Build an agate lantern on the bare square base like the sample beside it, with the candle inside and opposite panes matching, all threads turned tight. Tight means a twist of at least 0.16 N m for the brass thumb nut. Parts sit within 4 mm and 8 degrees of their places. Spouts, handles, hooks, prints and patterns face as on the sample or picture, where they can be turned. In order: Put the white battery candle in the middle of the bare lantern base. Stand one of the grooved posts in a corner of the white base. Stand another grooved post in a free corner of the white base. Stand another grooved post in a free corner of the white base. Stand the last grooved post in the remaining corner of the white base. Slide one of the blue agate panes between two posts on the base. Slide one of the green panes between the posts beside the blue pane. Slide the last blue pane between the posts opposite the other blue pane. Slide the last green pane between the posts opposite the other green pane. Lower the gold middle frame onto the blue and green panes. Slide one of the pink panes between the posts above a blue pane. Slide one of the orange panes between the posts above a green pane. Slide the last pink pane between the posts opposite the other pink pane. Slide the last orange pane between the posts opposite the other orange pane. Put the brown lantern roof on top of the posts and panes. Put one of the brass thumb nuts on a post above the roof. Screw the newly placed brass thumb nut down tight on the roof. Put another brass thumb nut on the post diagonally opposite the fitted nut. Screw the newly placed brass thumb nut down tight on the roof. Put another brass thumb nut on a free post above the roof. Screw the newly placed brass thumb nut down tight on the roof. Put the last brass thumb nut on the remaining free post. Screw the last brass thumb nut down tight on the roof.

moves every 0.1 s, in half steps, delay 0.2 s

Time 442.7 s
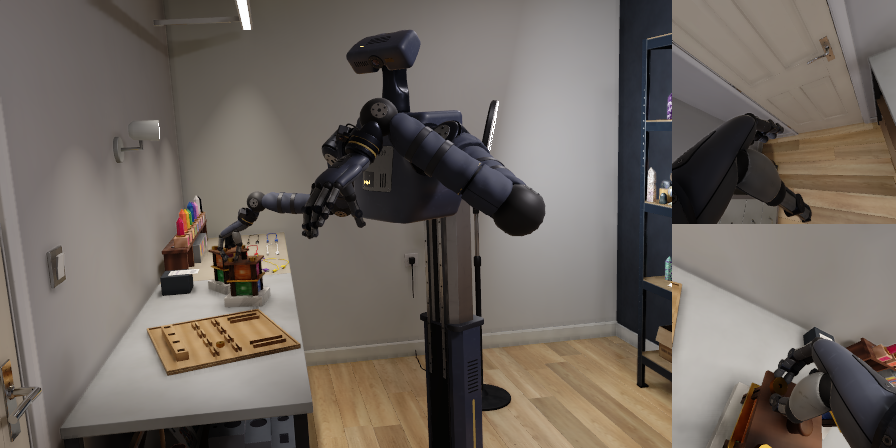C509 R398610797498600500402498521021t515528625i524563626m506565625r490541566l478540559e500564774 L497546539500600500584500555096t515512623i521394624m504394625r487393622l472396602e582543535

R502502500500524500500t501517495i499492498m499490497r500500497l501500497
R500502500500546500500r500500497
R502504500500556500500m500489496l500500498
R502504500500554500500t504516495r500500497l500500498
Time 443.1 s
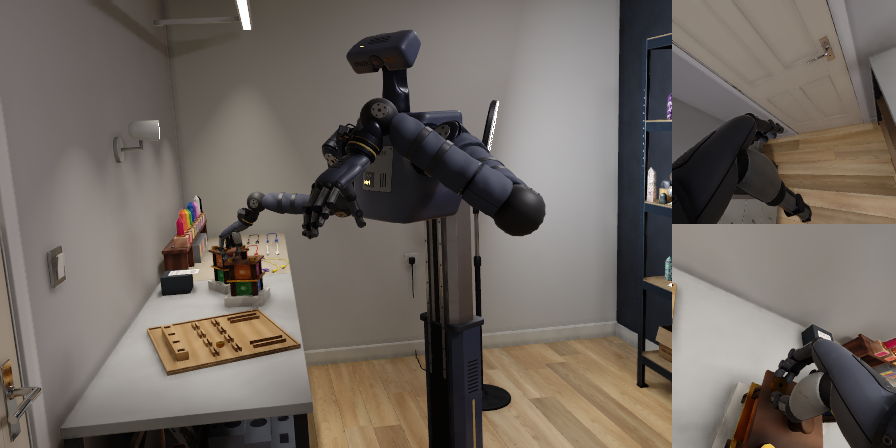C509 R398610797498600500406498533017t514532624i524563625m506564625r490541563l479540557e500567772 L497546539500600500584500555096t515512623i521394624m504394625r487393622l472396602e582543535

R502504500500534498500t506517494i498492497m500489495l500500498
R502504502t508519494i498491497m500487495r500501497l500501498
Rt510521492m499486494r500501497l500501498
Rt510523492i497491497m499485494l500501498
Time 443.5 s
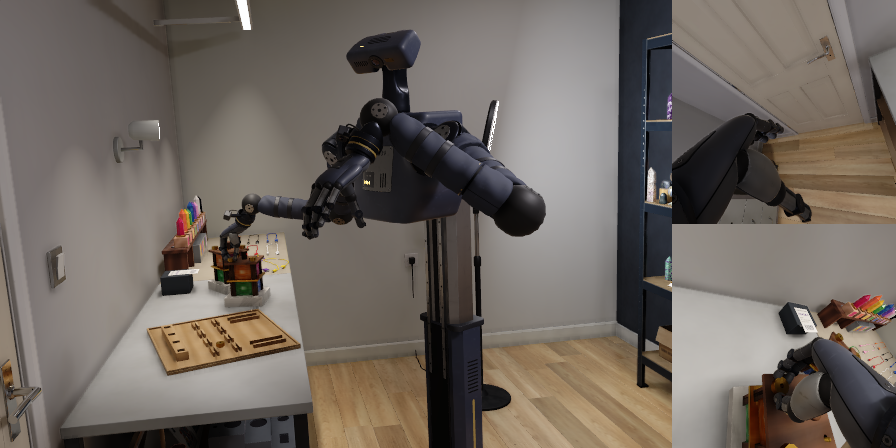C509 R398610796498600501420498560015t510533623i525561625m506564625r490540560l479540554e498570769 L497546539500600500584500555096t515512623i521394624m504394625r487393622l472396602e582543535

Rt508517495i498493498m499489496
Rt503505499i499497499m501496499r500500501l500500501
Rt500499500i500501500m501501500
Rt500498500i500502500m501502500
Rt500497500i500503500m500503500
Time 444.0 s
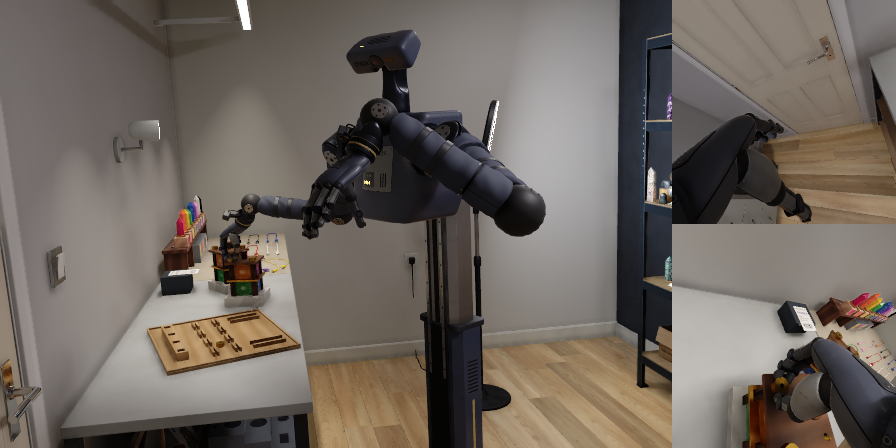C509 R398610797498600501420498560016t510532624i525562625m506564626r490541558l478541552e498570769 L497546539500600500584500555096t515512623i521394624m504394625r487393622l472396602e582543535

Rt500495500i500504500m500504500
Rt503493500i499507500m500505499r500499503l500500502
Rt504494500i499507500m500503499r500499504
Rt504496501i498505501r500499504l501498503
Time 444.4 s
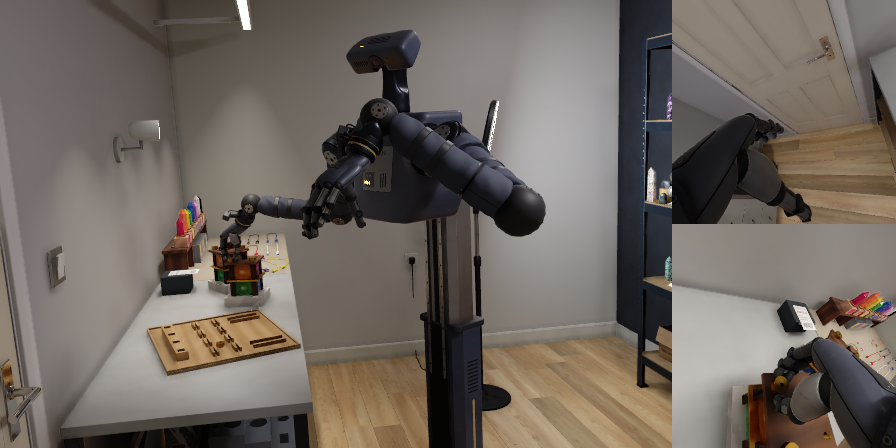C509 R398611797499600501421498561024t510528624i525566625m507568626r490541559l478541553e498570769 L497546539500600500584500555096t515512623i521394624m504394625r487393622l472396602e582543535

Rt504497501i499501500r500500504l501498503
Rl501499503
Rr500500502
Rt502500500r500500502l500500502
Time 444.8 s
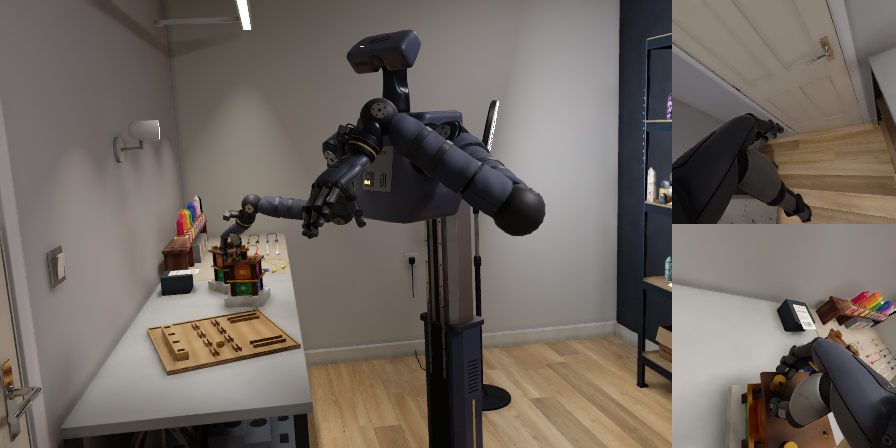C509 R398611797499600501420498561033t514523624i524571625m507571625r490540564l479539557e498570769 L497546539500600500584500555096t515512623i521394624m504394625r487393622l472396602e581543535

hold
hold
R500482500t500499500i500501500m500501500
R501464496t500498500
R501456476500496500500t499499500
